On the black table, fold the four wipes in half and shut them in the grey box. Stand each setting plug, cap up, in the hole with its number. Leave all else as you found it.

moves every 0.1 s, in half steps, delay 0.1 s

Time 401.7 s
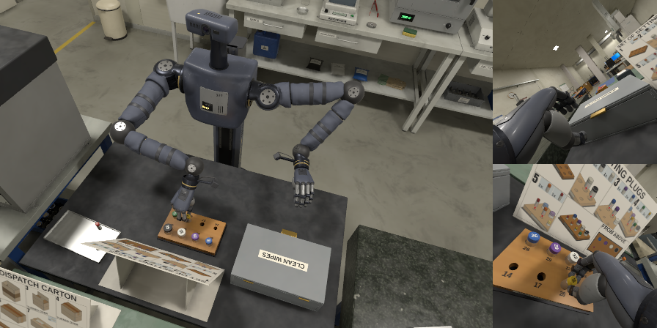C550 R458784415502600498454499411009t514536624i525562625m506558625r490543556l478541551e395723470 L567760420495569428504572569050t515485624i521421626m504421625r488420622l473418610e617690505

R501526503e502520504
R502526501
R502526501t507526489i496481493m499493497
R503522502t511523491i496480493m499494497
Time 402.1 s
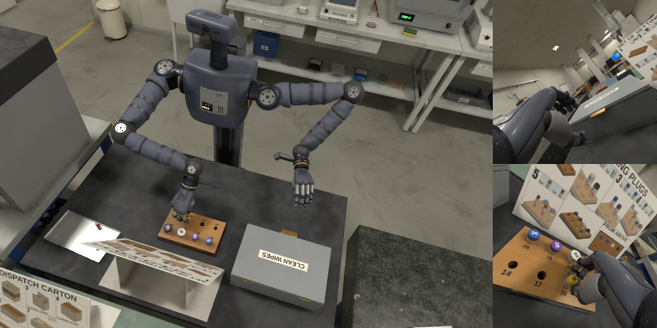C550 R458786415502600498454499411002t510540622i525562625m506551622r490543556l478541551e395726470 L567760420495569428504572569050t515485624i521421626m504421625r488420622l473418610e617690505

R503522502
R505520503t509525489i495484495m500493496
hold
L503502499
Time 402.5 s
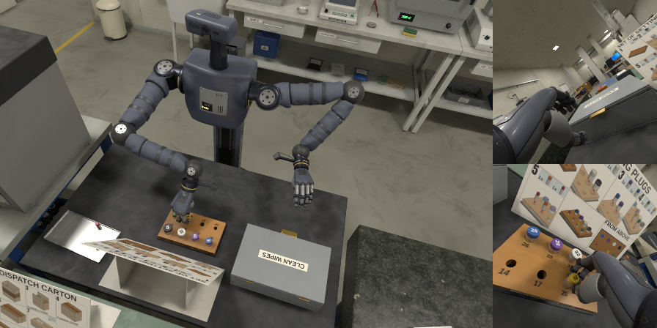C550 R457788415502600498454499411000t509543622i526561625m505552622r490543556l478541551e395726470 L566760420495569428504572569050t515485624i521421626m504421625r488420622l473418610e617690505

R510508503i497485494m500490495
Rm500489495
hold
Rt509523489
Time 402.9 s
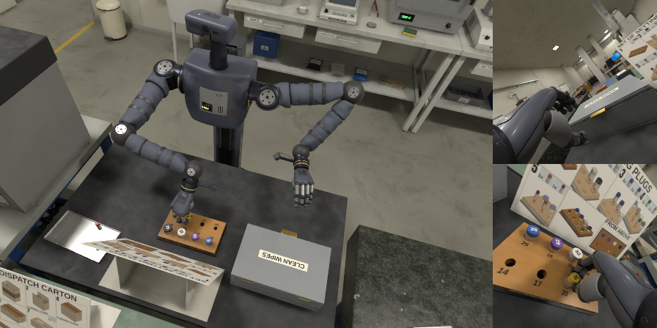C550 R457789415502600498454499411000t509545621i523560625m507554623r490543556l478541551e395727470 L567760420495569428504572569050t515485624i521421626m504421625r488420622l473418610e617689505

hold
Ri498485495
hold
R505502503
R503500502
R504500500t507513494i498491496m499495497r500499502l500499501
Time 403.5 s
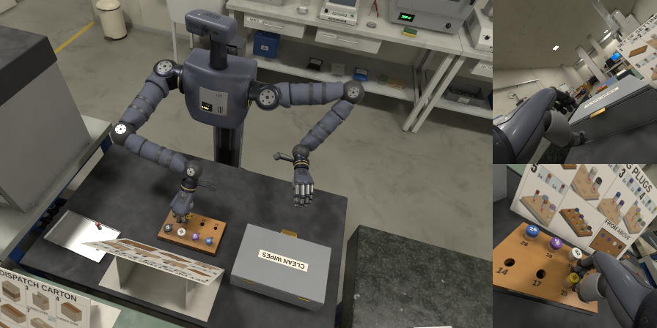C550 R457789415502600498454499411000t510545621i524559625m507554624r490543556l478541551e394727470 L567760419495569428504572569050t515485624i521421626m504421625r488420622l473418610e617689505

Rt505494500i499502499m500506500r500499503l501498506
R503500502t505481503i500510501m500514502r500498508l501498505 L500498500
Rt505478503i500511501m500514502r500499505l500499503
R504498500t505478503i500509501m499509501l500500502
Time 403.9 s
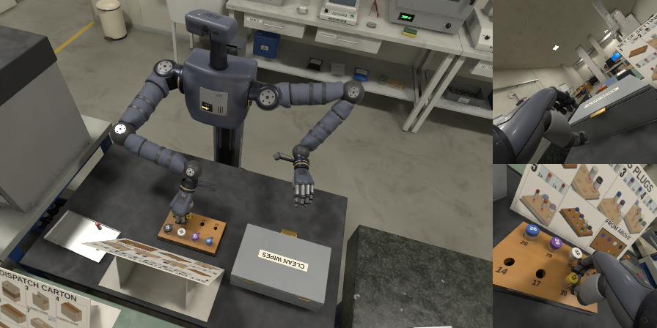C550 R457789415502600499455500411013t512535623i524563625m507563625r490541562l479539556e394726471 L567760419495569428504572569050t515485624i521421626m504421625r488420622l473418610e617689505

Rt502490501i500506500m499505500r500500502
Rt500499500i500501500l501500502
Rt499503500i500499500m500501500r500500502
R503492499501500503500m500499500r500500502l500500502
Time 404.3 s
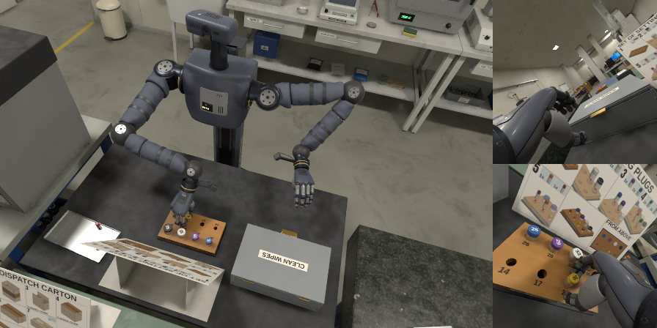C550 R457789415502600499455500411034t516522624i524571625m506570625r490540564l479539558e394726470 L567760419495569428504572569050t515485624i521421626m504421625r488420622l473418610e618689505

R505486499502500504500
R508482498501500503500t500501500l500500501
R508484498
R504488500
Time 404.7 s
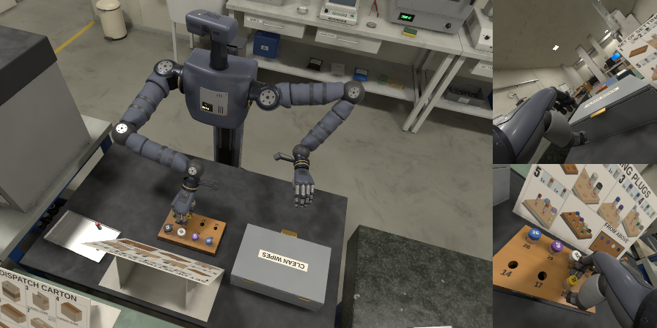C550 R458786414500600500455500411030t515524624i524569626m506569625r490540566l478539559e396725469 L567760419495569428504572569050t515485624i521421626m504421625r488420622l473418610e617689505

R500492500
R500494500
hold
hold
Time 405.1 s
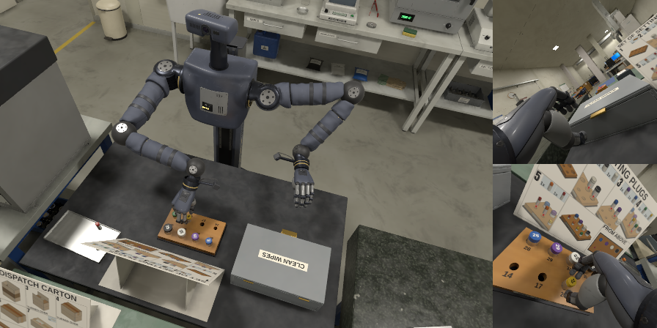C550 R459784414500600500455500411030t515524624i524569626m506569625r490540566l478539559e396724469 L567760419495569428504572569050t515485624i521421626m504421625r488420622l473418610e617689505

hold
hold
R503504499
R504506498
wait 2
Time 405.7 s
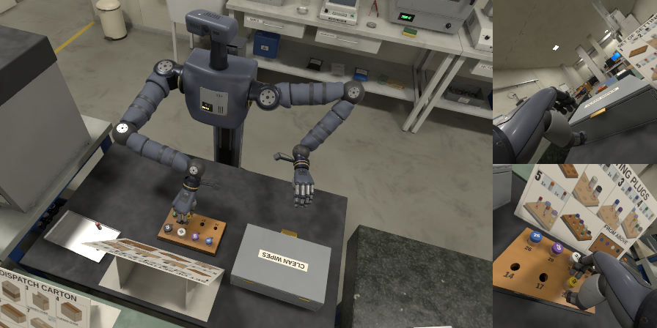C550 R459785414500600500455500411030t515524624i524569626m506569625r490540566l478539559e397724469 L567760419495569428504572569050t515485624i521421626m504421625r488420622l473418610e617689505

R500500500t500504500i500495500m500497500
Rt500505500m500496500
Rt500505500i500494500m500496500
Rt500505500i500494500m500496500
Rt500504500i500494500m500496500
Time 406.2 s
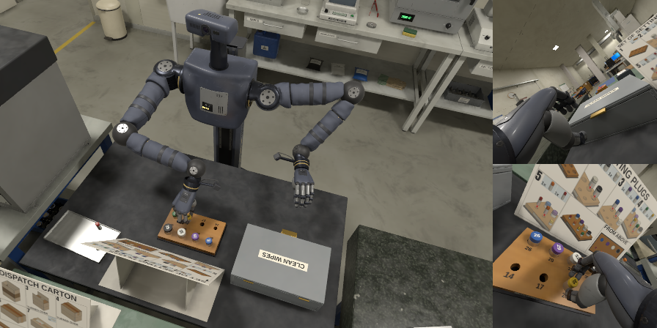C550 R459785414500600500455500411021t515529624i524564626m506565625r490540566l478539559e397724469 L567760419495569428504572569050t515485624i521421626m504421625r488420622l473418610e617689505

Rt500499500i500494500m500496501
Rt500499500i500499500m500496501
Rm500495500
Rm500494499
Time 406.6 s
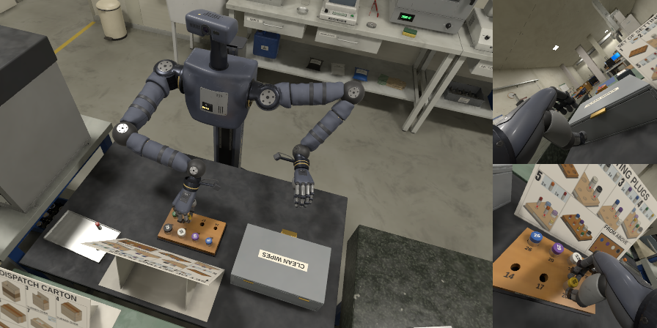C550 R459785414500600500455500411016t515529625i524560626m506561626r490540566l478539559e397724469 L567760419495569428504572569050t515485624i521421626m504421625r488420622l473418610e617689505

Rt500502499i500497499m500498499
Rt501514496i499492497m500494497r500500499l501500499
Rt502525491i498487495m499489494r500500497l501500497
Rt503527490i497486495m499487493
Rt502521493i497488496m500490495r500500497l501500497
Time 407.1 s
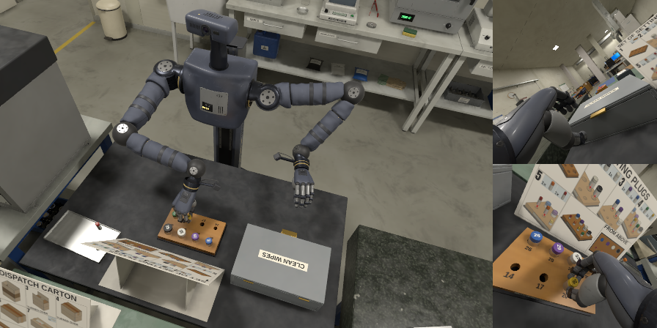C550 R459785414500600500455500411011t515532624i524558625m506557625r490540564l479539557e397724469 L567760419495569428504572569050t515485624i521421626m504421625r488420622l473418610e617689505

Rr500500497l501500498
Rl500500498
Rr500500497l500500498
hold
R502502501r500501497l500501498
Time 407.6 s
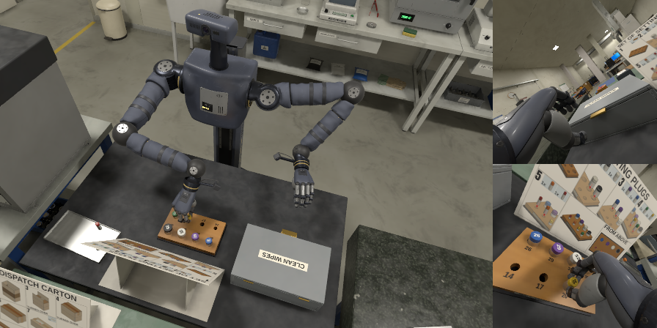C550 R459785414500600500455500411011t515532624i524559626m506557625r490540560l479539554e397724469 L567760419495569428504572569050t515485624i521421626m504421625r488420622l473418610e617689505

R501504503
R500508504t502522492r500501498l500501498
R500510504t502525490i497486494m499488494
R500514504t502528488i497484493m499487493r499501499l500501499
R500518504t503529488i497483493m499486493r499501499
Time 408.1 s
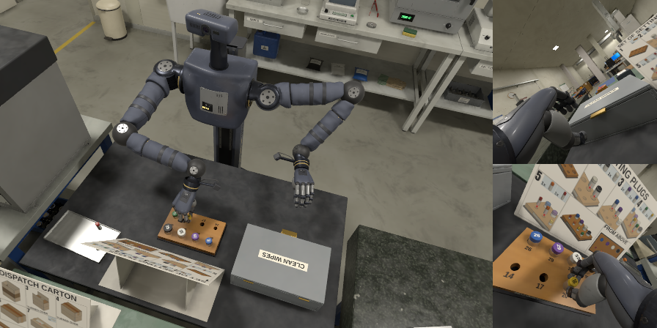C550 R459785414500600499455499411011t516532624i524559626m506558625r490541557l479540552e397724469 L567760419495569428504572569050t515485624i521421626m504421625r488420622l473418610e617689505

R500520504
R500522504i496484494r500501499
L501502498
hold
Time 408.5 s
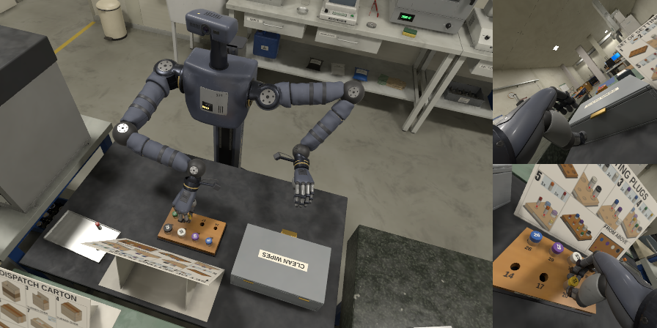C550 R459785414500600498455498411010t516533624i526558625m507558625r490542556l478541551e397725469 L567760420495569428504572569050t515485624i521421626m504421625r488420622l473418610e618689505

hold
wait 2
R499520506
R499522509
hold
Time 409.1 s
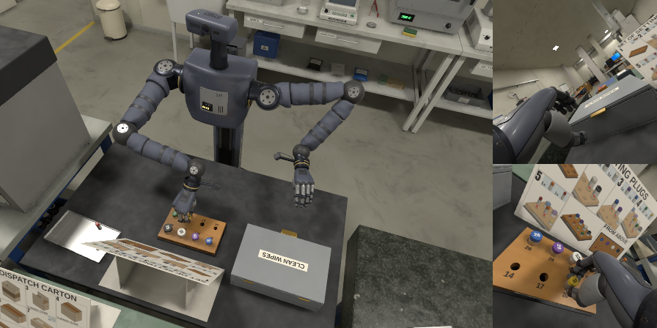C550 R459785414500600498455498411010t516533624i525558626m507558625r490543556l478541551e397725469 L567760420495569428504572569050t515485624i521421626m504421625r488420622l473418610e617689505

R499522509
R499524509
hold
hold
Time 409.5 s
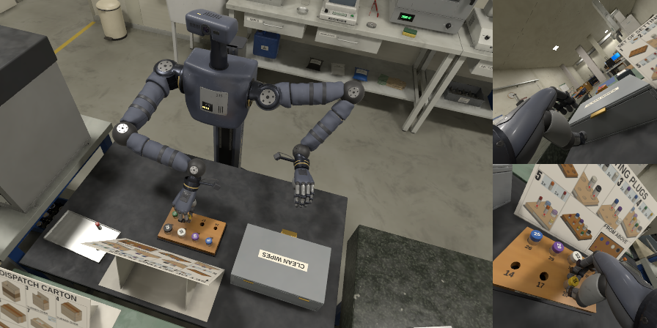C550 R459786415500600498455498411010t516533624i525558626m507559625r490543556l478541551e397725469 L567760420495569428504572569050t515485624i521421626m504421625r488420622l473418610e617689505

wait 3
R500522504
R498522503
R498524503
R499524502
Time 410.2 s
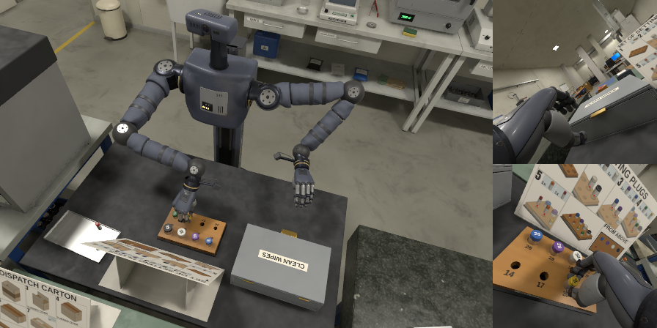C550 R459786415500600498455498411010t516533623i525558626m507559625r490543556l478541551e397725469 L567760420495569428504572569050t515485624i521421626m504421625r488420622l473418610e617689505

R498526503
R498526503
hold
R498524503
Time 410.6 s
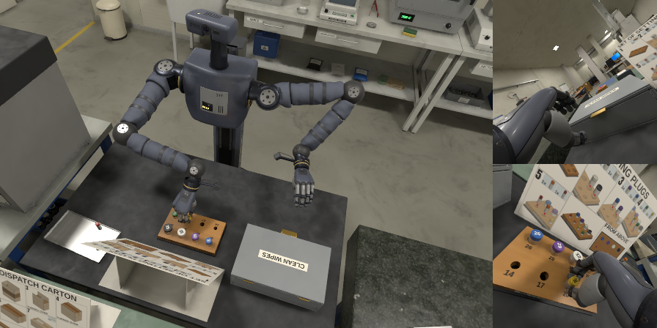C550 R459786414500600498455498411010t515533623i525558626m507559625r490543556l478541551e397725469 L567760420495569428504572569050t515485624i521421626m504421625r488420622l473418610e617689505

hold
R498524503
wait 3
R498524503
R500526504
R499528506
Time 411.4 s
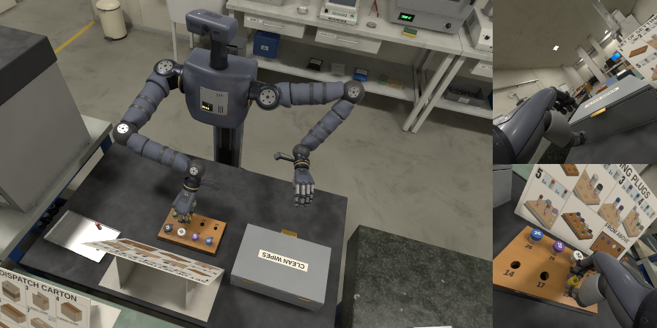C550 R459787414500600498455499411010t515534623i525558626m507559625r490543556l478541551e397725469 L567760420495569428504572569050t515485624i521421626m504421625r488420622l473418610e617689505

hold
R498526503
R498526503
R500526504
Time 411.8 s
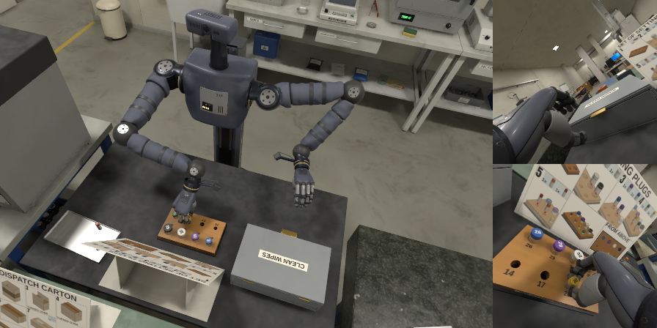C550 R459788414500600498455498411010t515534623i525558626m507559625r490543556l478541551e397726469 L567760420495569428504572569050t515485624i521421626m504421625r488420622l473418610e617689505

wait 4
R497526505
hold
R497528505
hold
hold
hold
L498502496
hold
hold
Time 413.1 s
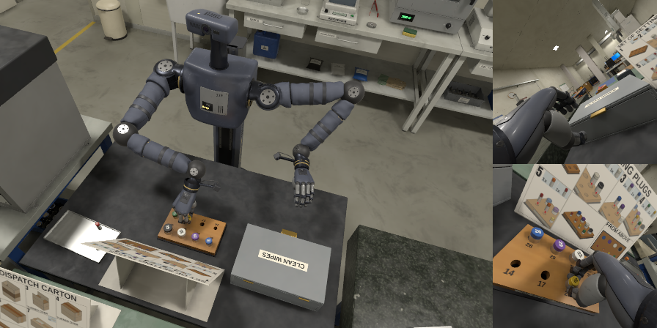C550 R459788414500600498455498411010t515534623i525558626m507559625r490543556l478541551e397726469 L567760420495569428504572569050t515485624i521421626m504421625r488420622l473418610e617689505

hold
R498520503
R498512503
R499506502
R499500502
R499496502
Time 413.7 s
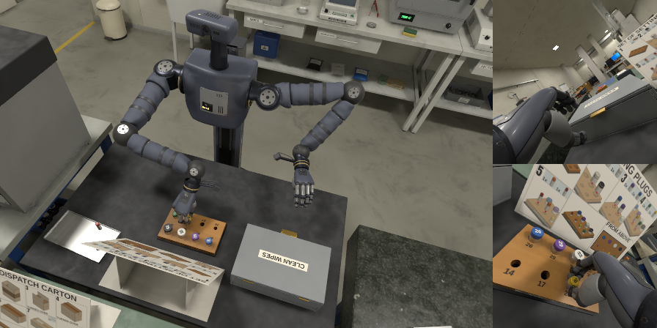C550 R459788414500600499455499411010t515534623i526558626m507559625r490543556l478541551e397726469 L567760419495569428504572569050t515485624i521421626m504421625r488420622l473418610e617690505

R500494500
hold
Rt503525490i496485494m499486493l500501500
Rt502519493i496488495m499489494r500501499
hold
Rm499489495
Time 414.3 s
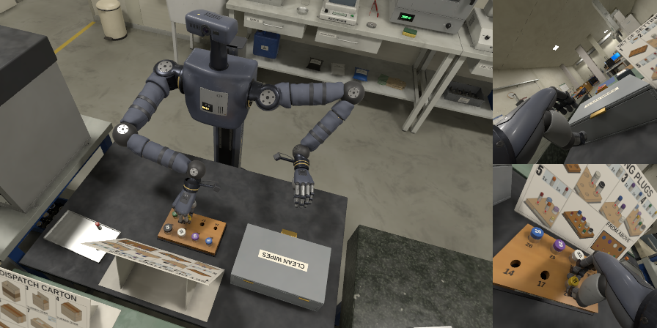C550 R459788414500600500455500411011t515533624i525559626m506559625r490543556l478542551e397725469 L567760419495569428504572569050t515485624i521421626m504421625r488420622l473418610e617689505

Rt502520493
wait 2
R501494503
R501490503
hold
R499492502t503523491i497487495m499488494
